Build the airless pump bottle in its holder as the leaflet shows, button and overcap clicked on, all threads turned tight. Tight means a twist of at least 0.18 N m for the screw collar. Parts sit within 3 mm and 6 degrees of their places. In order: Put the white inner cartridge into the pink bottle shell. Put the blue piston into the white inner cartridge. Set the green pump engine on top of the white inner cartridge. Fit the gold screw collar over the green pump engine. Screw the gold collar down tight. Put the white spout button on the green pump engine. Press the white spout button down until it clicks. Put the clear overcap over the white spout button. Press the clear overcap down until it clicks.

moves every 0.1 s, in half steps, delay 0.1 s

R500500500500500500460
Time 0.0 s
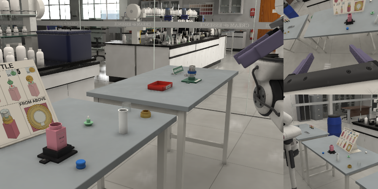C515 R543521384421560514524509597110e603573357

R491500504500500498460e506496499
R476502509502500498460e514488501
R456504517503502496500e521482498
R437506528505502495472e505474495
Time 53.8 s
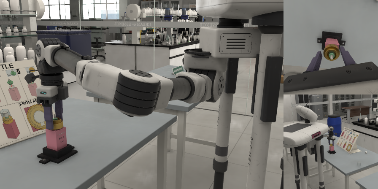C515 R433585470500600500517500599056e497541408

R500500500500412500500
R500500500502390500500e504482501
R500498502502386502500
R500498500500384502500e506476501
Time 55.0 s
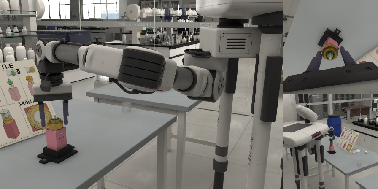C515 R433585470500600500409500458056e500528410

R500500500502384502500
R500500500502384500500e500498500
R500500500502386500500
R500500500502386500500
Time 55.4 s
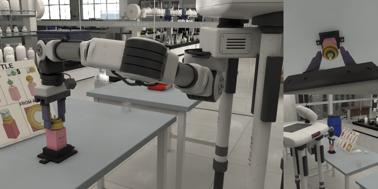C515 R433585470500600500460500408056e501524410

R500498500502384500500e500502500
R500500500502384500500
R500502500500392500500e500500500
R500500500500430500500
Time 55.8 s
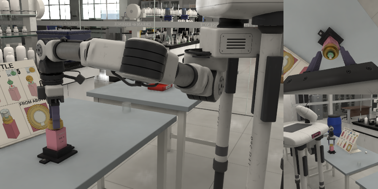C515 R433585470500600500550500413056e501524410

R500500500500472500500
hold
R500500500500500500486
hold
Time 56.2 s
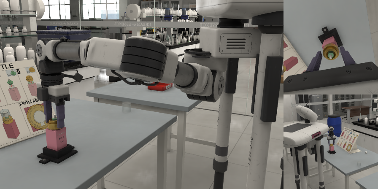C515 R433585470500600500574500433056e500523411

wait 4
R500500500500500500494
hold
hold
hold
R500500500500544500500
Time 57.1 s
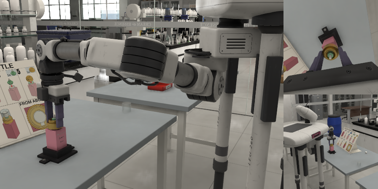C515 R433585470500600500574500433045e501523411

R500500500500588500500
R500500498498608500500e493530494
R500500498498608500500
R500500498498610500500e495522497
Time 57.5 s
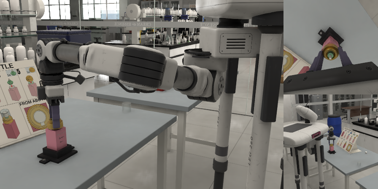C515 R433585470500600500533501406045e500528409

R500500498496610497500
R500500498496610499500e492520500
R500500498496610499500
R500500498498610500500e496516499
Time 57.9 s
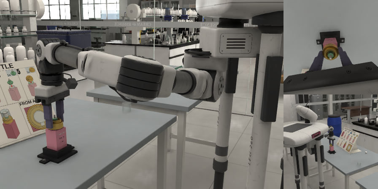C515 R433585470500600501457501410045e498533409

R498502498498610500500
R498502498498610502500e496516499
R498502498498610502500
R498502498498610502500e496512501
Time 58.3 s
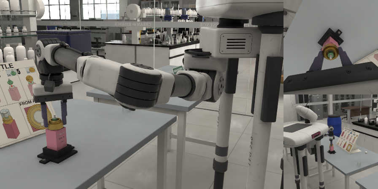C515 R433585470501600501406501467045e497538409

R498502500498610502500
R498502500498610502500
R498502500500610500500e502498498
R500502500500610500500e506478499
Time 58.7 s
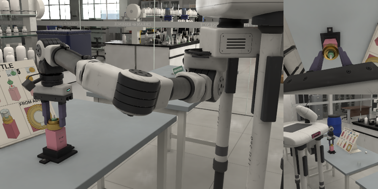C515 R433585470500600500410500543045e496541409

R500502500498610500500
R500502500498610500500e498510500
R500502500498602498500
R500502498498566500500
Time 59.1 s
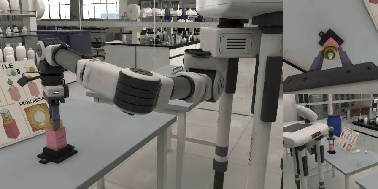C515 R433585470500600500467500594045e497540408

R500502498498530500500
Re502496498
hold
hold
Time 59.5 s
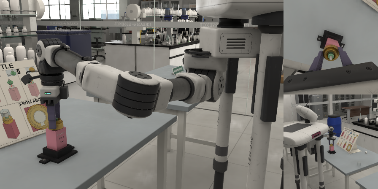C515 R433585470500600500496500600046e497542409

R500502498498500500513
hold
hold
hold
hold
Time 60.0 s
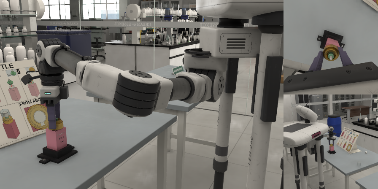C515 R433585470500600500496500600054e497541408

hold
R502496500
R502478502e504470503
R500458502500500500491e509444504
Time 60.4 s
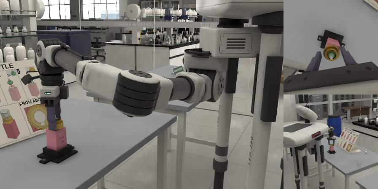C515 R433585470500600500496500600058e497541408

R500442502e509444506
R499438506502498502500e502456511
R494446527501490506500
R487460554499480512500
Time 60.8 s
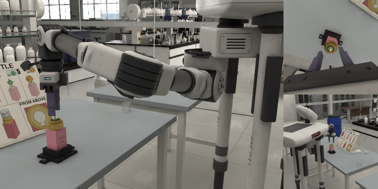C515 R432573471499600500494500600049e498531410

R479478581499476516500
R473492599498474518500e454470554
R472502606496472520500e448468565
R471508608496474520500e446470572
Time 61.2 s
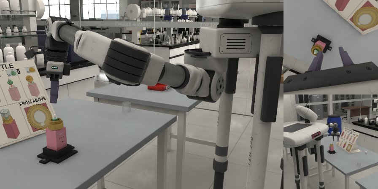C515 R428569488488599497477500597049e491525418

R471512608496478518500e444478580
R472516606494480517500e445484587
R472518604494480517500e446488593
R470520604494480517500e451490598
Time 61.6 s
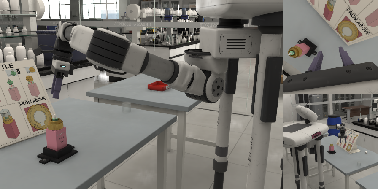C515 R422571507478597491463501593049e479520434

R470520604494482517500e454498605
R470522604492484517500e459502610
R470524602492486517500e466504613
R471524600490488516500
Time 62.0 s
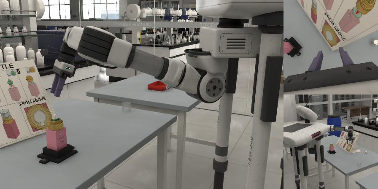C515 R415577531468593481449500586049e469519456

R471524600490488516500
R468526602490488516500
R467528601490490516500e495526630
R467530599488492516500e505532632
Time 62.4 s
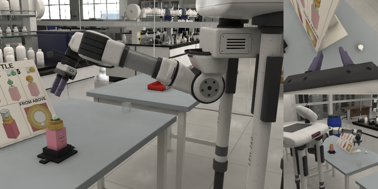C515 R409582552459586471442500581049e464523482

R467530597488492518500e515540634
R468534595488492518500e526550638
R468536585488494516500e535554634
R469534571489494514500
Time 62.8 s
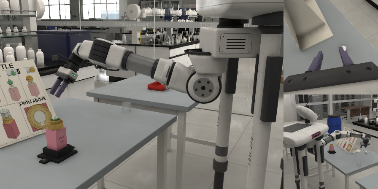C515 R402588572451578461437500578049e467531510

R476530546489496512500
R483524525492496511500
R488514508
R496506501
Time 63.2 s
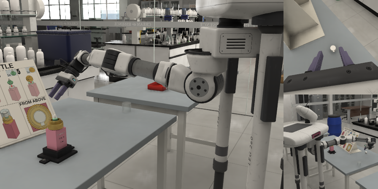C515 R397594581447571454434500576049e475542531

hold
hold
R487514493
R477532485
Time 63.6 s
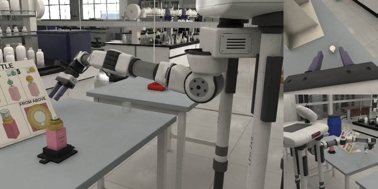C515 R397594581446571454435500576049e476543532

R471548482
R473552482
R480546488
R488536491
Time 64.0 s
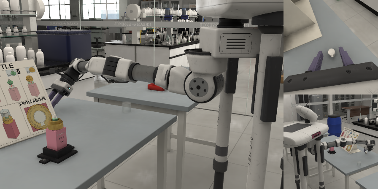C515 R391603578446571454435500576049e475548532

R495520497
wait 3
R500500500500500500469
hold
hold
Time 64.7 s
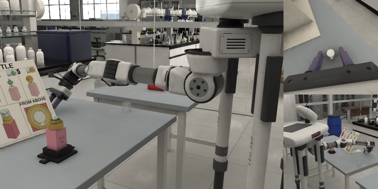C515 R390607577446571454435500576049e476552533

hold
hold
hold
R500500500500500500493
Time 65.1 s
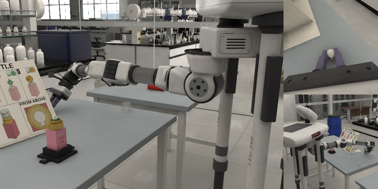C515 R390607577446571454435500576022e475552533

hold
R500490500
R500472500500502500500
R504450493500508500500
R512434480500514500500e461426424
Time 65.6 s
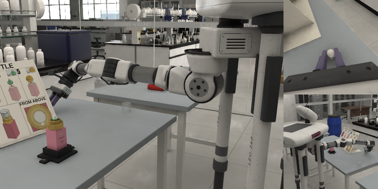C515 R390603577446571455436500577022e475550532

R521430466500520500500e458408397
R531436451500524498500e464410380
R539444439500528498500
R544454427500530498500
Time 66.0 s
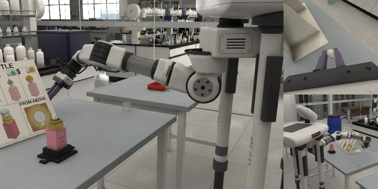C515 R395590569440571464448500586022e467533512

R549462420498532498500e487454356
R550468417498532498500e490484353
R551472415498530498500e498500354
R549474414500530500500e507512358
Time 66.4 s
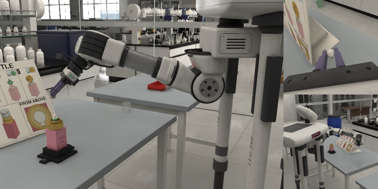C515 R405583555434572477466500594022e464523483

R549476414500530500500e521506361
R549478412498530500500
R549480412498528500500
R549484410498528500500e552514368
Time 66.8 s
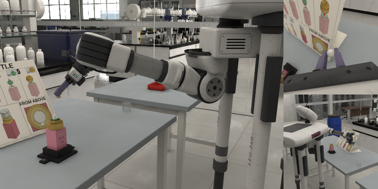C515 R417577535431572493490500600022e468523454

R547484410498528498500e559534365
R546484407500530498500
R546484407500530500500
R548486408500528500500
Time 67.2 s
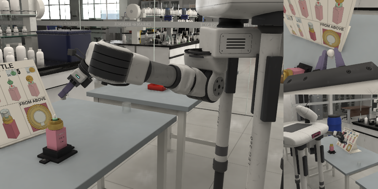C515 R427573517431572508511500599022e481527427

R546486409498528500500
R546486409498528500500
R545488411500530500500e636540414
R540490418500528500500e631544429
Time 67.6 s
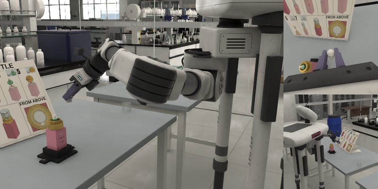C515 R437570499433571522531500595022e505533405

R533492431500526500500e619526451
R522494455500520500500e581512474
R511498478500514500500e544510487
Re513508495
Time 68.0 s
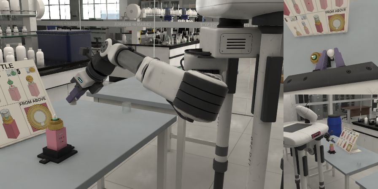C515 R443568487437571533546500589022e529539394

hold
R500500500
hold
R497500495
R489500485
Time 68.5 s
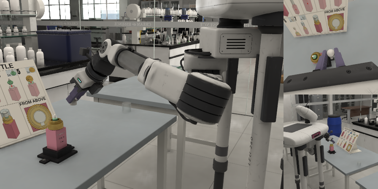C515 R443568486438571534548500588022e531540393

R479500471
R471502461
R466502456500502500500
R465504454e511514496
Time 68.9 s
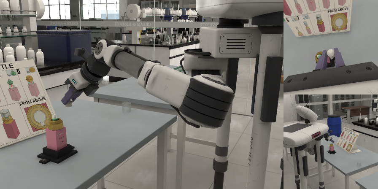C515 R440568481438571534548500588022e532542393

R466506456e509508498
R476510466
R486514481
R494516491
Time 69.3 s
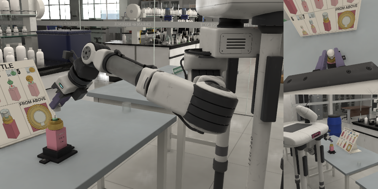C515 R433569473438571535549500587022e534545392

R496518497
R500518500
R500516502
R500510500
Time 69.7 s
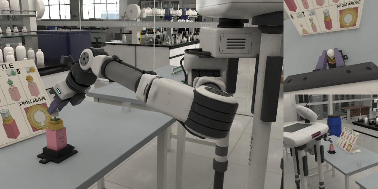C515 R432573471438571535549500587022e534548392

hold
hold
R500502500500502500510
hold
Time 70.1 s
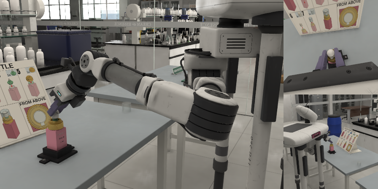C515 R432574472438570535549500587022e534548392

hold
hold
hold
R500492500
